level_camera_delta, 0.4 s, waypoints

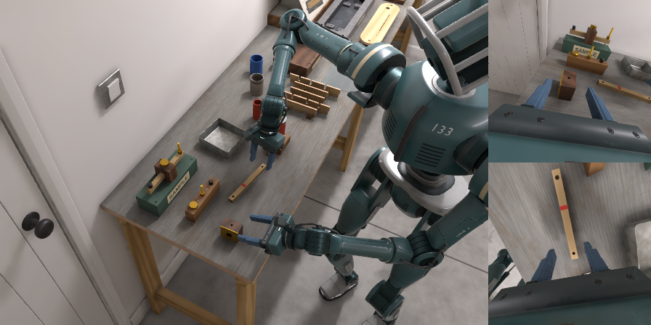R 60 1091 956, -14 97 -19, -80 1 60, 54. L 18 1077 693, -84 35 42, 44 0 90, 66. Base. Camera 1149, 0 75 66, 100 -1 0

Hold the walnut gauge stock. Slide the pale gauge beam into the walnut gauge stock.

R494541498500501500500 L472531512501499500500 B500500500
